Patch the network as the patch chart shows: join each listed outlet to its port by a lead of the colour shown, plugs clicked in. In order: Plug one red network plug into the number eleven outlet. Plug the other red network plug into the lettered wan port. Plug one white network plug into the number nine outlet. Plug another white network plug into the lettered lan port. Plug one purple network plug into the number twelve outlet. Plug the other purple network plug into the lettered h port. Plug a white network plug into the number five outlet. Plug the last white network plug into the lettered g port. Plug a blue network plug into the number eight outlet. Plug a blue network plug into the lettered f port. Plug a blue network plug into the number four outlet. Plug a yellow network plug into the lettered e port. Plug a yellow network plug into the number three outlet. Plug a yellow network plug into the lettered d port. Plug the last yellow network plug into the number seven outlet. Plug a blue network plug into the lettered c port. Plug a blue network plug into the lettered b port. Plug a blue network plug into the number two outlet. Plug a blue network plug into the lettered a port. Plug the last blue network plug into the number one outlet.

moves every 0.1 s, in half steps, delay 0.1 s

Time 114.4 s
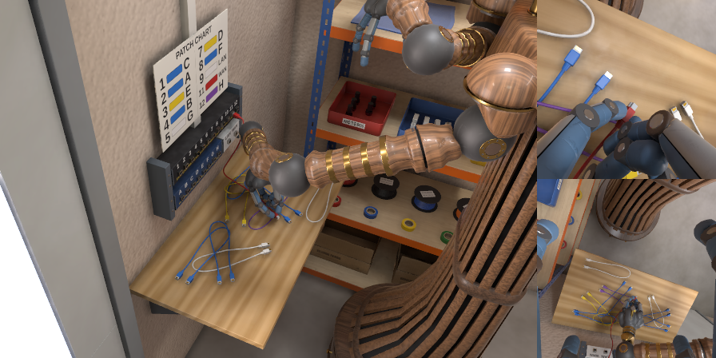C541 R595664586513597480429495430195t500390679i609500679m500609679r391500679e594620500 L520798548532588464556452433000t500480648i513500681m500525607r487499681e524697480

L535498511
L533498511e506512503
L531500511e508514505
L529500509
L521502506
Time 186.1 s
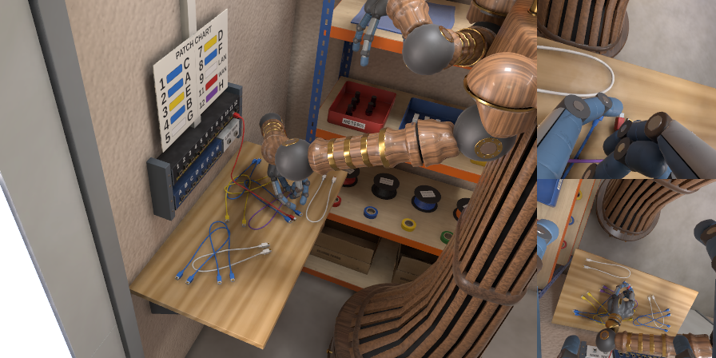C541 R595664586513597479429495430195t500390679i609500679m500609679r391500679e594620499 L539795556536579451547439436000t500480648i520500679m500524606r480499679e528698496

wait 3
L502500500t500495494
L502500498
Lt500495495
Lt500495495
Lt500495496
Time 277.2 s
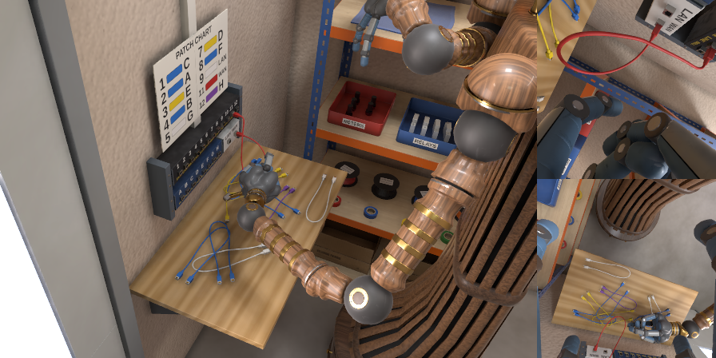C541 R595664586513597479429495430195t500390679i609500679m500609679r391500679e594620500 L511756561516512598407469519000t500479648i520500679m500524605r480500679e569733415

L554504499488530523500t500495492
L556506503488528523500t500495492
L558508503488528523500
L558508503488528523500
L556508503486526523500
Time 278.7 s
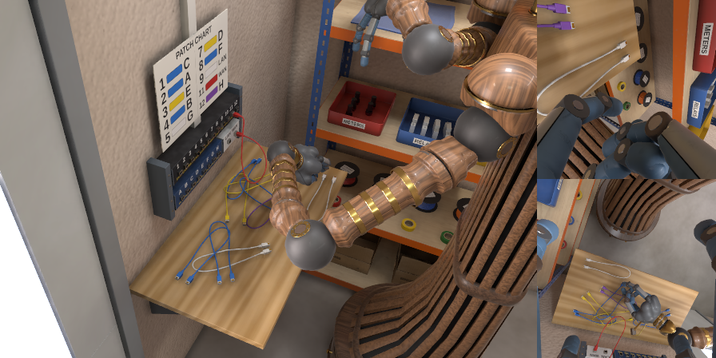C541 R595664586513597480429495430195t500390679i609500679m500609679r391500679e594620500 L553768568547569554479449583000t500479646i520500679m500524605r480500679e533699426

L517522561484518527500
L520522563485516529500t500495496
L520524563485516529500
L520524563485516529500t500495496
L520524563485514531500t500495495
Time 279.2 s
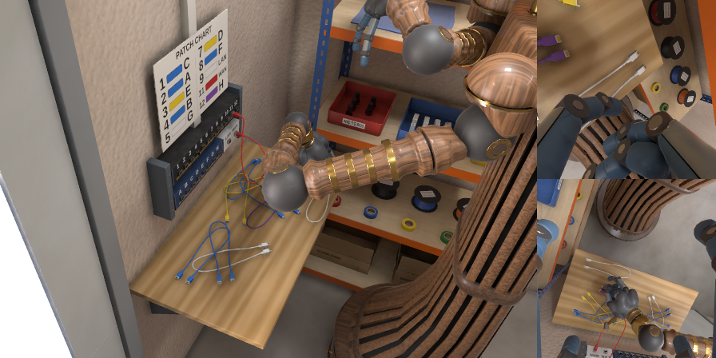C541 R595664586513597480429495430195t500390679i609500679m500609679r391500679e594620500 L557775584534587535506461592000t500479649i520500679m500524605r480500679e520687457

L520526565485514531500t500495492
L522528564485512531500t500495492e509484628
L522530564487510529500t500495492e519490621
L522540562490508525500t500495493
L521548558492506521500
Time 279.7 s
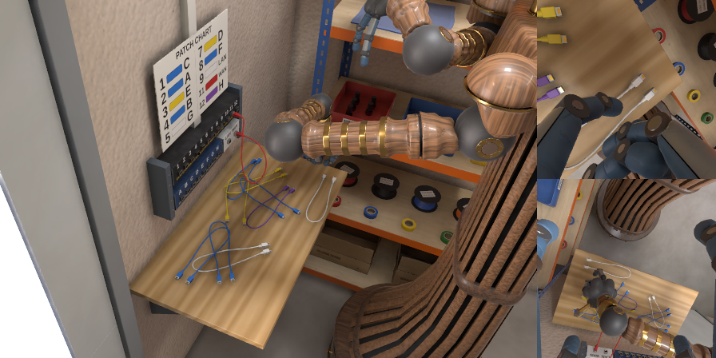C541 R595664586513597480429495430195t500390679i609500679m500609679r391500679e594620499 L561784601512597519526478594000t500479647i520500679m500524605r480500679e520680493

L518552547493504517500t500495494
L513548537497502510500t500495495
L510540525
L507528515t500495496
L505512506t500495495
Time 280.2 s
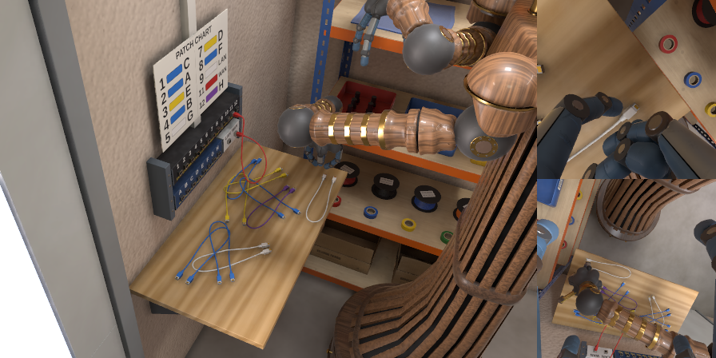C541 R595664586513597479429495430195t500390679i609500679m500609679r391500679e594620499 L565797612502599514531486594000t500479648i520500679m500524605r480500679e529685513

Lt500495492
Lt500495492
Lt500495492
Lt500495493
L502500500t500495494
hold
L500500498t500495495
Lt500495495
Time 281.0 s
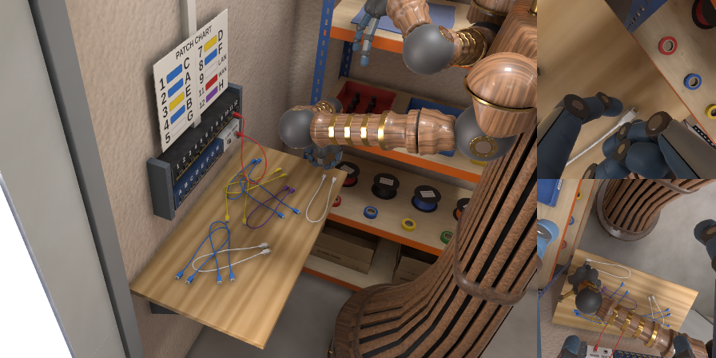C541 R595664586513597479429495430195t500390679i609500679m500609679r391500679e594620500 L565798613502599515531485594000t500479646i520500679m500524605r480500679e530686514

Lt500495496
Lt500495495
Lt500495492
L506502497t500495492
L509506493502502498500t500495492
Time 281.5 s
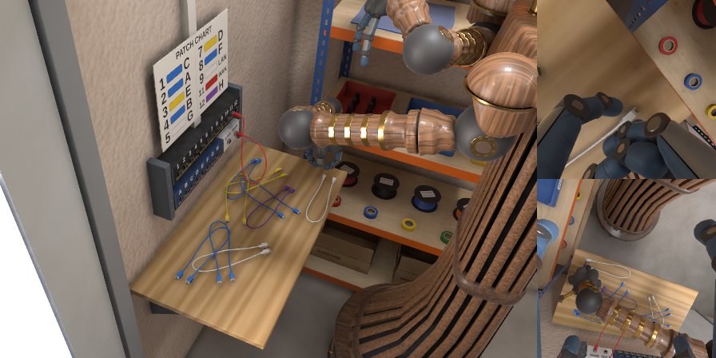C541 R595664586513597479429495430195t500390679i609500679m500609679r391500679e594620500 L565798613502599515531485594000t500479648i520500679m500524605r480500679e530686513

L511514489504502496500
L511522485503502494500
L513526485503502494500
L513526487504500496500t500495495
L509520491504500496500
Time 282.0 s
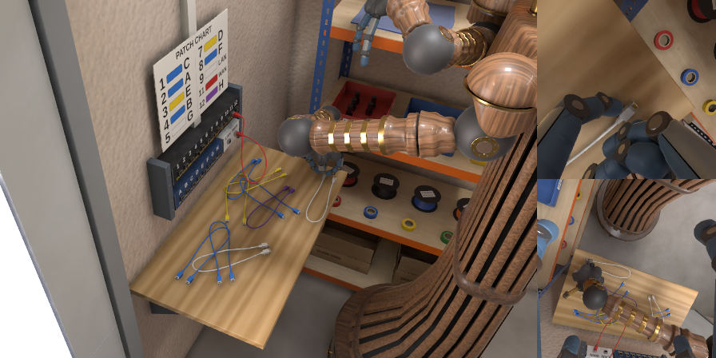C541 R595664586513597479429495430195t500390679i609500679m500609679r391500679e594620500 L567803610507598517531482593000t500479646i520500679m500524604r480500679e529690510

L504514496t500495496
L502508500500500500500t500495495
Lt500495492
hold
Lt500495492
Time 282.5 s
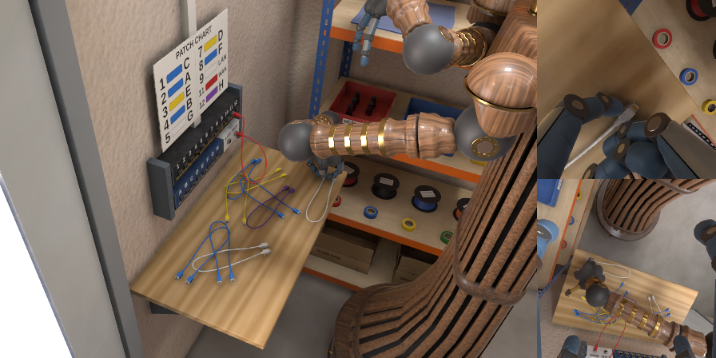C541 R595664586513597479429495430195t500390679i609500679m500609679r391500679e594620500 L568807609509598518531480593000t500479646i520500679m500524605r480500679e530693508

hold
L502500498
Lt500495495
L502502500
L500504500500502500500t500495496
hold
Lt500495496
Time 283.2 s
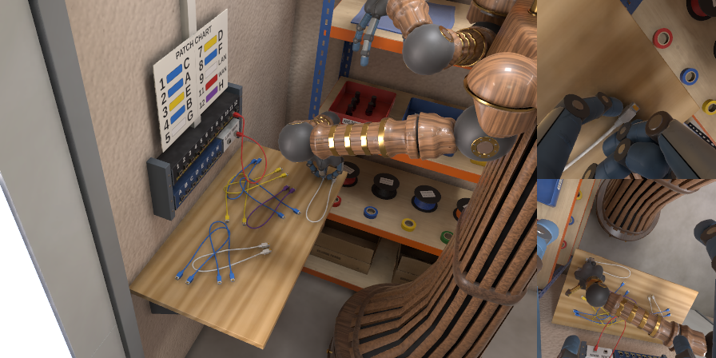C541 R595664586513597479429495430195t500390679i609500679m500609679r391500679e594620500 L568807609509598518532480593000t500479648i520500679m500525604r480500679e530693508

L502500500t500495495
Lt500495492
Lt500495492
Lt500495492
Lt500495493i502499500r502500500
Li492499499r508500499
Lt500495494
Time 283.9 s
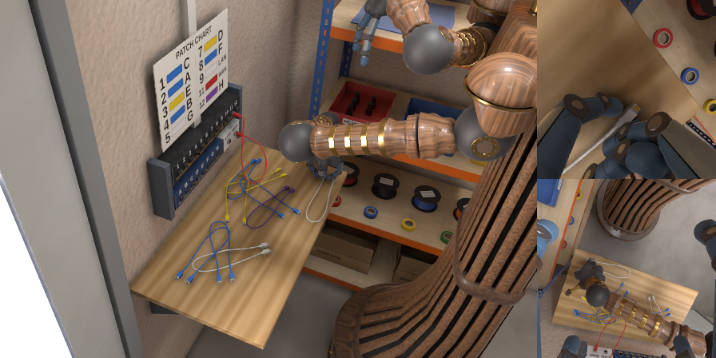C541 R595664586513597479429495430195t500390679i609500679m500609679r391500679e594620500 L568808609509598518532480593000t500479646i520500679m500524605r481500679e530693508

Lt500495495r508500499
Lt500495495r508500498
Lt500495496r508499499
Lt500495495
Lt500495492r508499498
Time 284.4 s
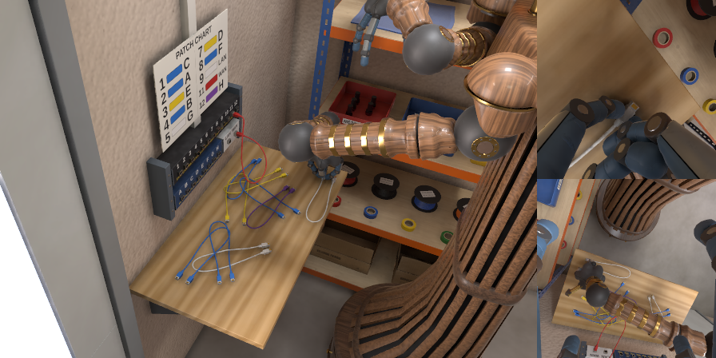C541 R595664586513597479429495430195t500390679i609500679m500609679r391500679e594620500 L568807609509598518532480593000t500479649i516499680m500524605r487500681e530693508

Lt500495492r511499495
Lt500495492r513499493
Lr511499493
hold
Lt500495494r502500497
Lt500495495
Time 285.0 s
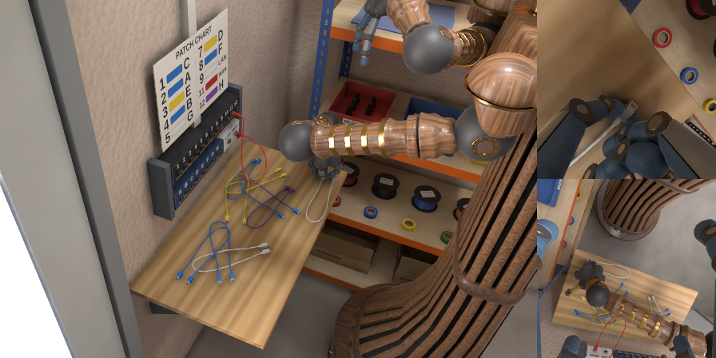C541 R595664586513597479429495430195t500390679i609500679m500609679r391500679e594620500 L568807609509598518532480593000t500479646i517499680m500524605r489500680e530693508

Lr504501497
Lt500495496r508501495
L502500498r512501494
Lt500495492r513500494
L502498500
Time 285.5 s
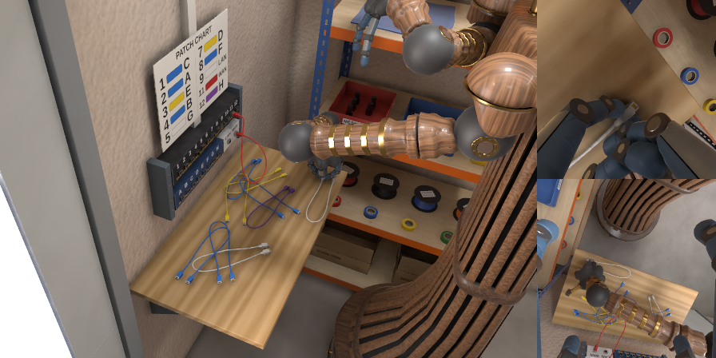C541 R595664586513597479429495430195t500390679i609500679m500609679r391500679e594620500 L568807609509598518532480593000t500479649i516500680m500524605r488501679e530693508

hold
hold
Li497500498r500499500
Li492501499r500498500
Lt500495495
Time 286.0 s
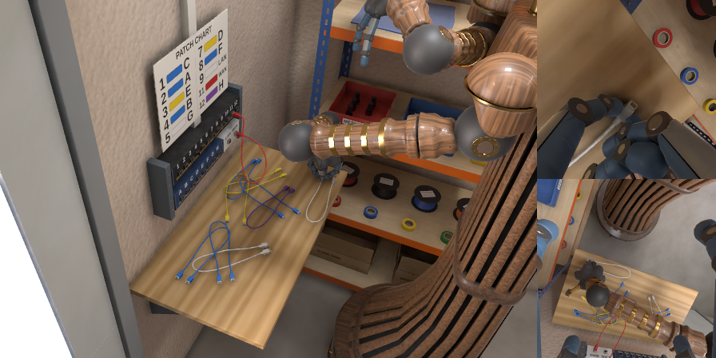C541 R595664586513597479429495430195t500390679i609500679m500609679r391500679e594620500 L568807609509598518532480593000t500479646i519500681m500524605r489501679e530693508

Lr503498499
Lt500495496r506498497
Lt500495495r510498495
Lt500495492i494500498r514498492
Lr517499491
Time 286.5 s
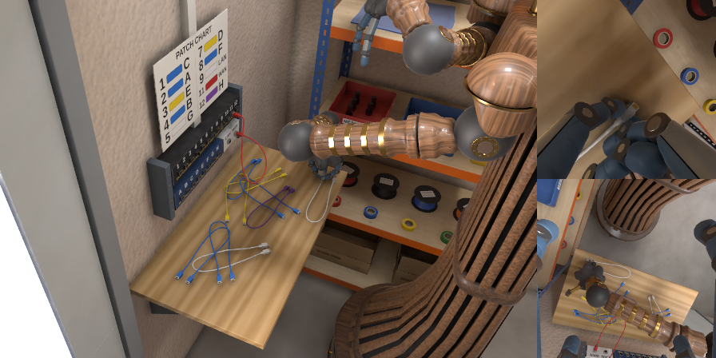C541 R595664586513597479429495430195t500390679i609500679m500609679r391500679e594620500 L568807609509598518532480593000t500479648i515500682m500524605r486500681e530693508

Lt500495492r517499491
L502504500r516500490
hold
hold
hold
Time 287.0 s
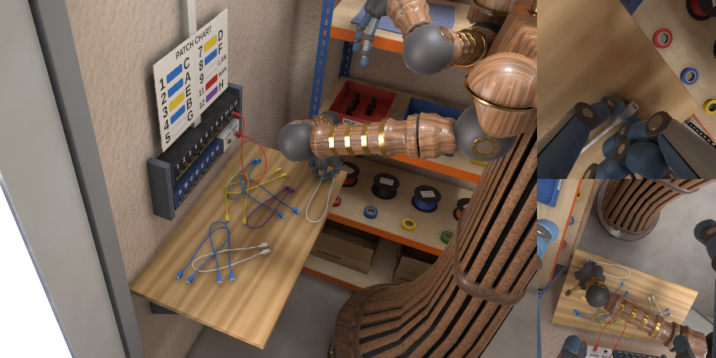C541 R595664586513597479429495430195t500390679i609500679m500609679r391500679e594620500 L568807609508598519532480593000t500479646i517500683m500524604r490500679e530692508

L502500500
L502494500
L502486500
L504480500r495501503
L508480499t500495493i495500498
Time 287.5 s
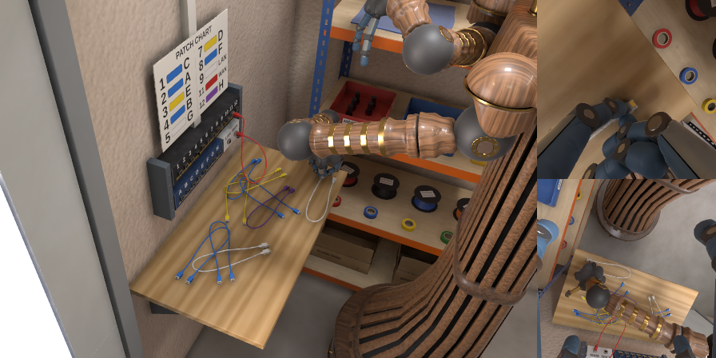C541 R595665586513597479429495430195t500390679i609500679m500609679r391500679e594620500 L568805609509598518532480593000t500479645i514500682m500524605r499499673e529692508

L514482497
L522490494r497500502
L529496491t500495494
L533498489t500495495r501500500
L533498489t500495495
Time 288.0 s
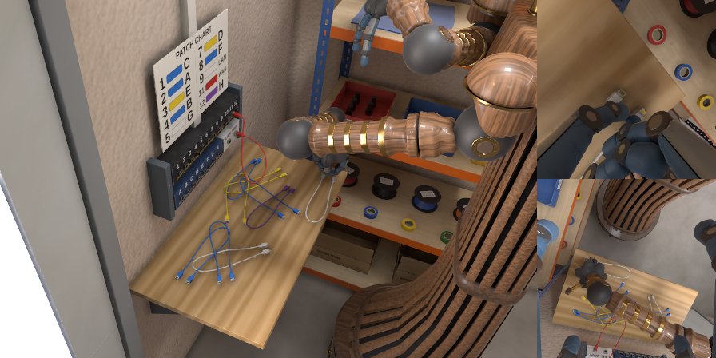C541 R595664586513597479429495430195t500390679i609500679m500609679r391500679e594620500 L573802607509598518532480593000t500479645i509500680m500525604r489500679e529690507

L529500491t500495496
L521500492t500495496
L514500495t500495496
hold
Lt500495491
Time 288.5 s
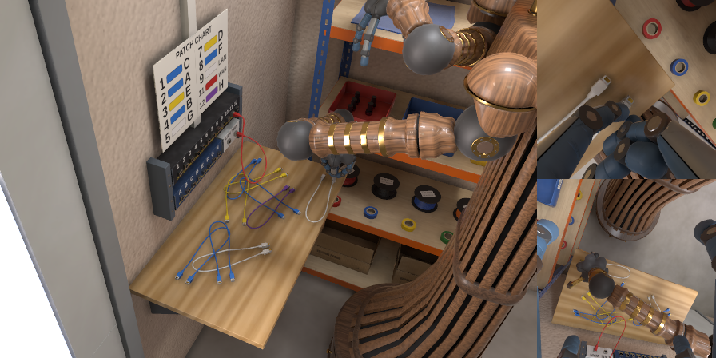C541 R595664586513597479429495430195t500390679i609500679m500609679r391500679e594620500 L578802605509598518532480593000t500479649i509500680m500524605r490500679e529691507

Lt500495492
Lt500495492i508500501r492500501
Lt500495493
Lt500495494i508500501r492500501
Li508500501r494500500
Lt500495495i507500500r497500499
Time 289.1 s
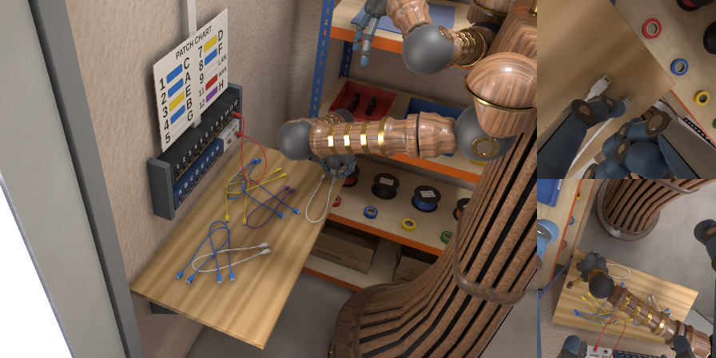C541 R595664586513597479429495430195t500390679i609500679m500609679r391500679e594620500 L578802605509598518532480593000t500479646i516500681m500524604r483500680e529691508

Lt500495496i504500500
Li500500498
hold
Lt500495492
hold
Lt500495492
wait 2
L496496502t500495494
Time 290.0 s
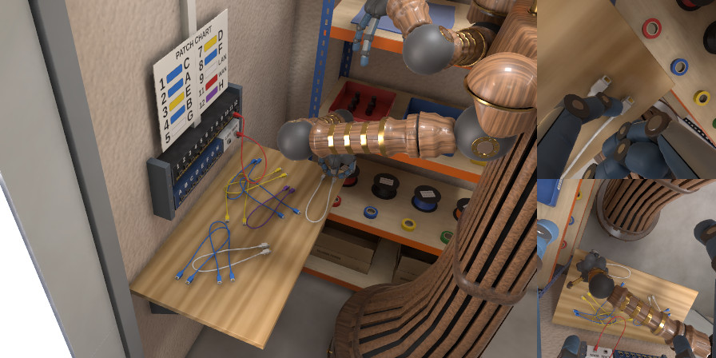C541 R595664586513597479429495430195t500390679i609500679m500609679r391500679e594620500 L578802605509598518532480593000t500479646i520500679m500524605r480500679e529691508

L489494507t500495495
L479492510
L473490514t500495496
L466488519502502502500t500495495
L460486520t500495492
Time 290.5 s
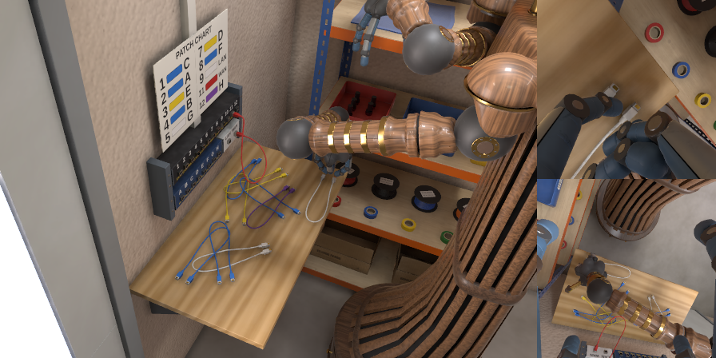C541 R595664586513597479429495430195t500390679i609500679m500609679r391500679e594620500 L574800607509598518532480593000t500479648i520500679m500524605r480500679e529690508

L463486517t500495492
L469490517t500495492
L479492512
L487494507
L494496503t500495495
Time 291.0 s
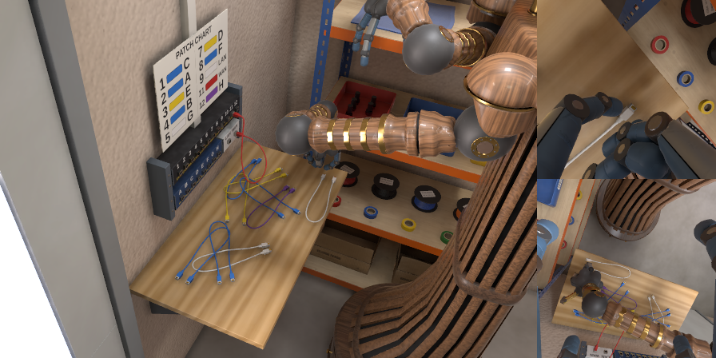C541 R595664586513597479429495430195t500390679i609500679m500609679r391500679e594620500 L564798612508598519533479592000t500479646i520500679m500524605r480500679e528687508

hold
Lt500495495
Lt500495496
L502500500t500495495
L506504497t500495492
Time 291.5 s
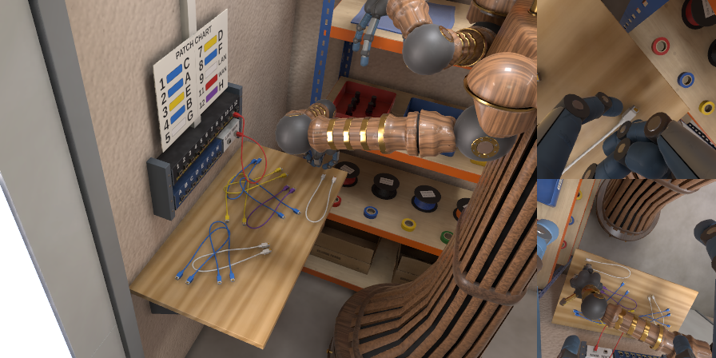C541 R595664586513597479429495430195t500390679i609500679m500609679r391500679e594620500 L563797612508598519533479592000t500479648i520500679m500524605r480500679e528687508

L511512493t500495492
L515520489500502500500t500495492
L517526486
L517528486500502500500
L513526491500502500500t500495494
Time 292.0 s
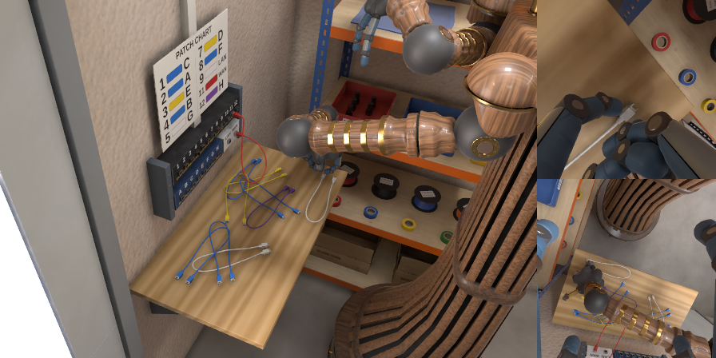C541 R595664586513597479429495430195t500390679i609500679m500609679r391500679e594620500 L565802610509598519534479592000t500479646i520500679m500524605r480500679e528689508

L508520495500502500500t500495495
L504514498
Lt500495496
Lt500495495
Lt500495492
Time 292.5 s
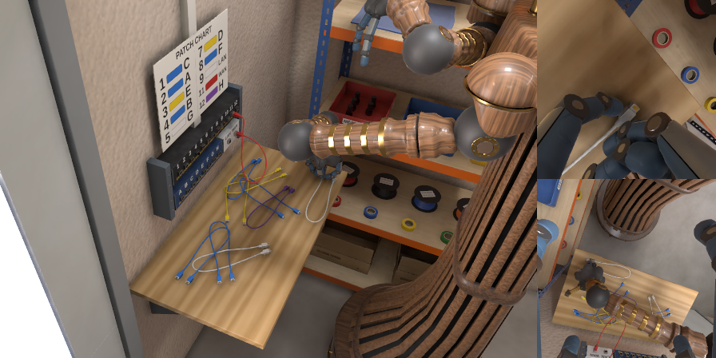C541 R595664586513597479429495430195t500390679i609500679m500609679r391500679e594620500 L567807609509598519535479591000t500479647i520500679m500524605r480500679e530692508

Lt500495492
Lt500495492
L504500500
L504502500t500495494
hold
L502502500500500502500t500495495
L504504498t500495495
L504502498500500502500t500495496
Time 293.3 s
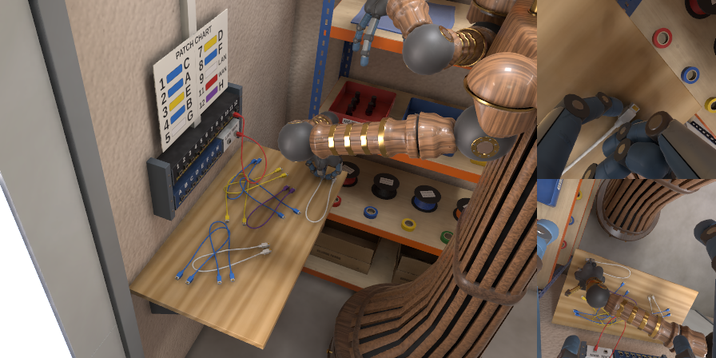C541 R595664586513597479429495430195t500390679i609500679m500609679r391500679e594620500 L567807609508598519535479591000t500479647i520500679m500524604r480500679e530692508

L502500500t500495495
Lt500495492i500499500
Lt500495492
Lt500495492
Li498499500r508500499
Li492499499
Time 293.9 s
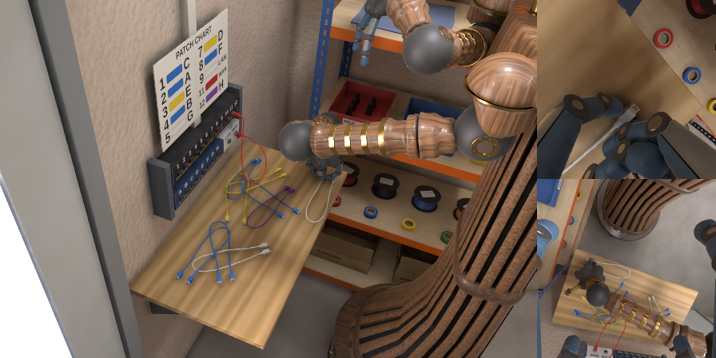C541 R595664586513597479429495430195t500390679i609500679m500609679r391500679e594620500 L567808609508598519535480591000t500479646i520500679m500524605r480500679e530693508

Lt500495494r508500499
Lt500495495r508500499
Li496500499
Lt500495496r508499499
Lt500495495r508499498
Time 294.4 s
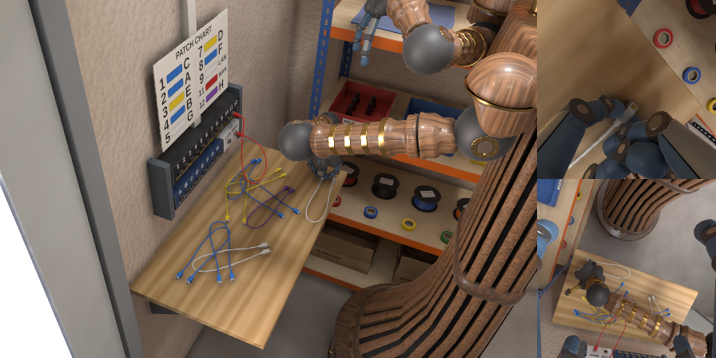C541 R595664586513597479429495430195t500390679i609500679m500609679r391500679e594620500 L568807609508598519535479591000t500479648i516500680m500524605r487500680e530692508

Lt500495492r510499496
Lr511499494
hold
Lr508499495
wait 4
L500500500
hold
hold
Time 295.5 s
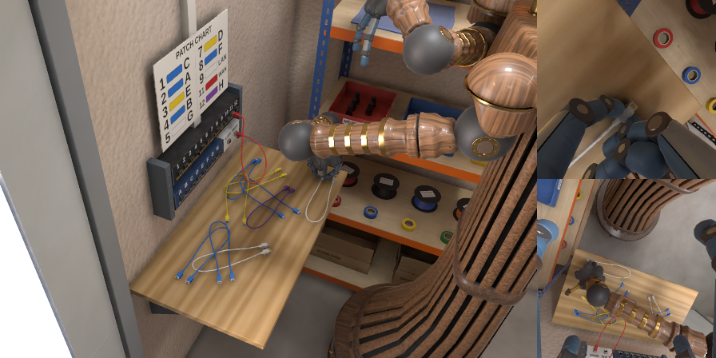C541 R595664586513597479429495430195t500390679i609500679m500609679r391500679e594620500 L567807609508598519535480591000t500479646i517500680m500524605r488500680e530692508

hold
Lt500495493i492501499r503501498
Lr504501496
Lt500495494r505501496
L504502500r509500495
Lt500495495r513500493
Lt500495496r514499493
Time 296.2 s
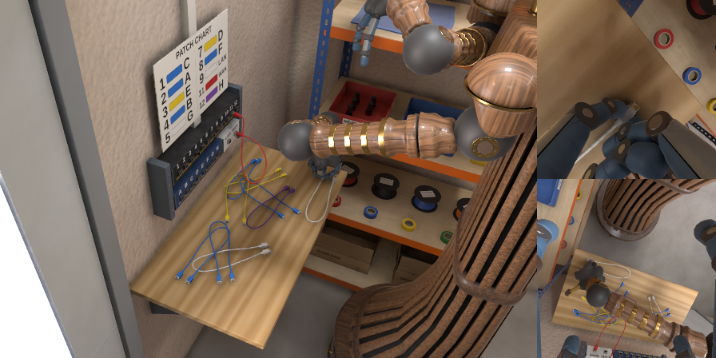C541 R595664586513597479429495430195t500390679i609500679m500609679r391500679e594620500 L567807609507598519535480591000t500479646i514500682m500525605r486501680e530692508

hold
hold
hold
hold
L504498500
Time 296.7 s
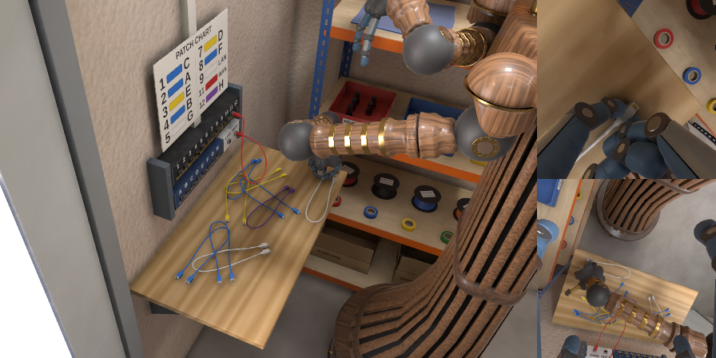C541 R595664586513597479429495430195t500390679i609500679m500609679r391500679e594620500 L567807609507598519535480591000t500479648i515500682m500524605r487500680e530692508

L504492500
L504486500
L504480500t500495493r501500500
L508480499i495500498r495500503
L514484497t500495494i497500499
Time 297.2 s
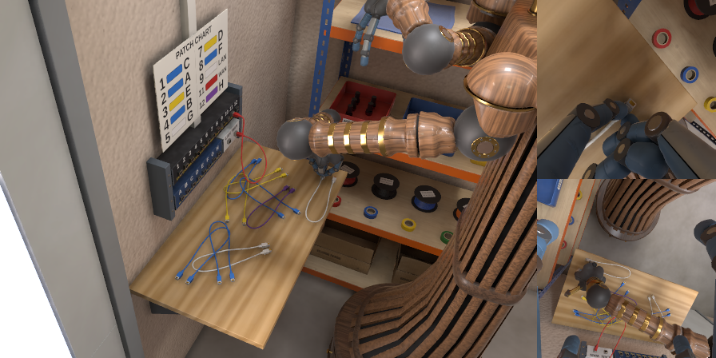C541 R595664586513597479429495430195t500390679i609500679m500609679r391500679e594620500 L568804609508598519535479591000t500479648i512501681m500524605r494500677e529691508

L524490494t500495495
L531496491t500495496r499500500
L533500491t500495495
L533500491t500495492
L529498491t500495492
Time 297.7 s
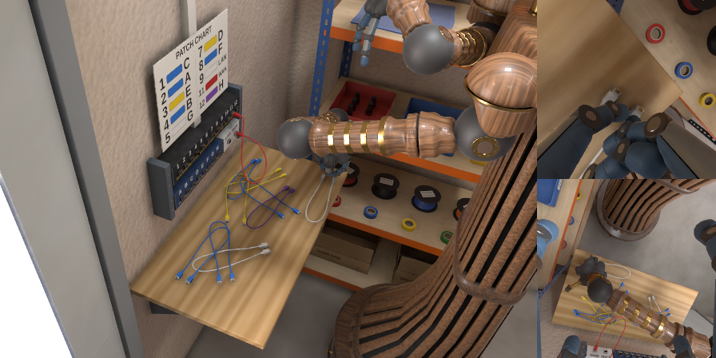C541 R595664586513597479429495430195t500390679i609500679m500609679r391500679e594620500 L574802607508598519535479591000t500479649i509501680m500524605r490500679e529690508

L521498492t500495492
L512500497t500495493
hold
L502498500t500495494
Lt500495495
Lt500495495i508499501r492500501
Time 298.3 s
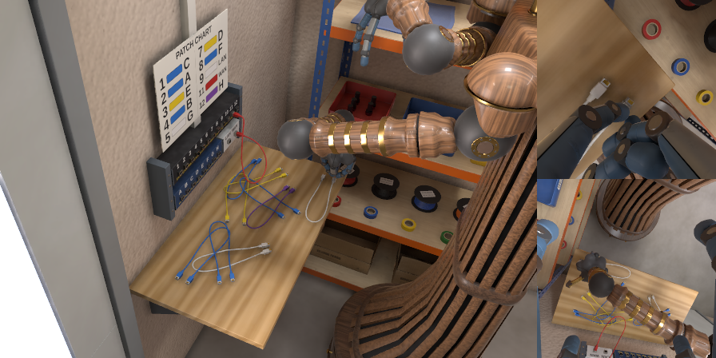C541 R595664586513597479429495430195t500390679i609500679m500609679r391500679e594620500 L578802606508598519535480591000t500479646i509501680m500524604r490500679e529691508

Lt500495496
Lt500495495i508500501r492500501
L502500500t500495492i508500501r495500500
Lt500495492i506500500
Lt500495492i503500499
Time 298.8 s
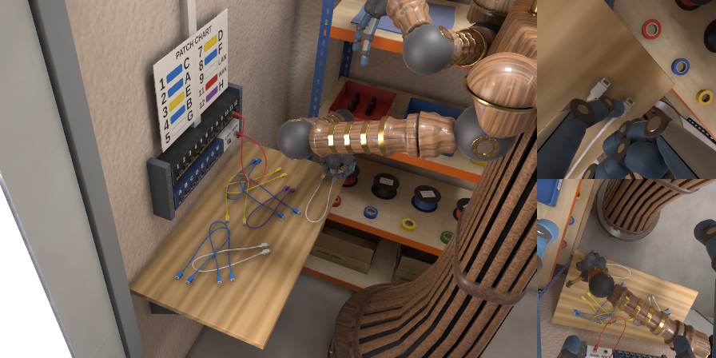C541 R595664586513597479429495430195t500390679i609500679m500609679r391500679e594620500 L578802605508598519535480591000t500479648i518500681m500524605r482500679e529691508

Lt500495493i500500498
Lt500495494
hold
Lt500495495
Lt500495495
Lt500495496
Lt500495495
Lt500495492
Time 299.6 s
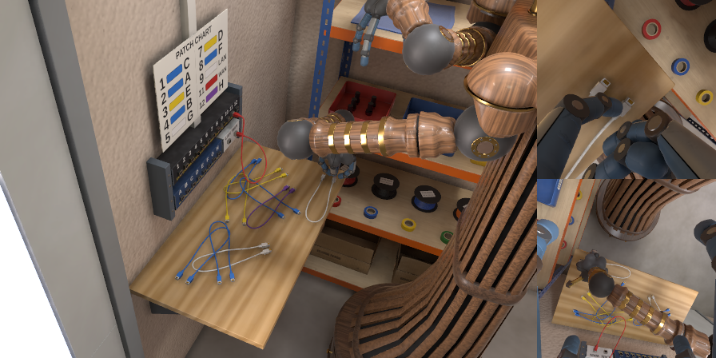C541 R595664586513597479429495430195t500390679i609500679m500609679r391500679e594620500 L578802605508598519535480591000t500479648i520500679m500524605r480500679e529691508

L496496502t500495492
L488494505t500495492
L479492510
L471490515
L465488517500502502500t500495494
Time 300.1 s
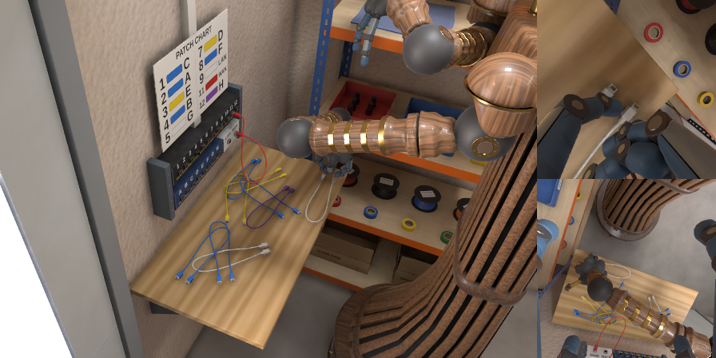C541 R595664586513597479429495430195t500390679i609500679m500609679r391500679e594620500 L574801607508598519535480591000t500479646i520500679m500524605r480500679e529690508

L462486519t500495495
L463486517t500495495
L467488515t500495496
L477490510t500495495
L487494507t500495492
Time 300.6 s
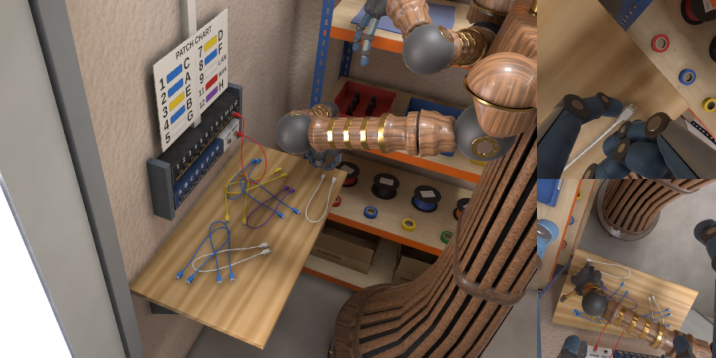C541 R595664586513597479429495430195t500390679i609500679m500609679r391500679e594620500 L564798612507598519536480591000t500479648i520500679m500524605r480500679e528687509

L496496502t500495492
L500498500t500495492
hold
hold
L508504495t500495494
L513512491500500498500t500495495
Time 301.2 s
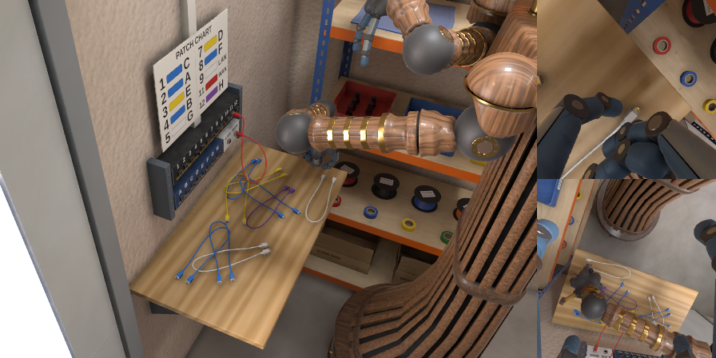C541 R595664586513597479429495430195t500390679i609500679m500609679r391500679e594620500 L563797612507598519536480591000t500479646i520500679m500524605r480500679e528686509

L515520489
L517526486500498498500t500495496
L517528488t500495495
L513528491t500495492
L510520495500500498500t500495492
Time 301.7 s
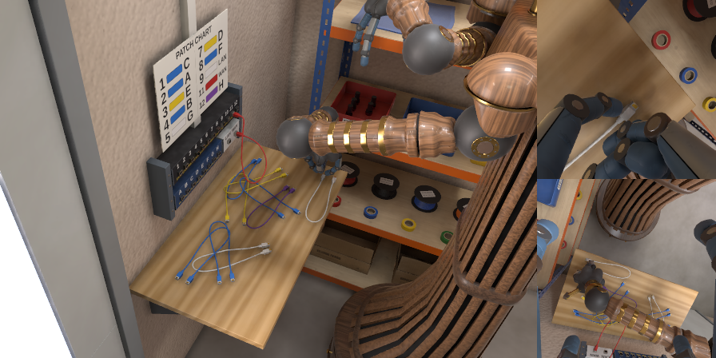C541 R595664586513597479429495430195t500390679i609500679m500609679r391500679e594620500 L566803609509598519535479591000t500479648i520500679m500524605r480500679e529690508

L506512497t500495492
L502506498
Lt500495494
hold
Lt500495495
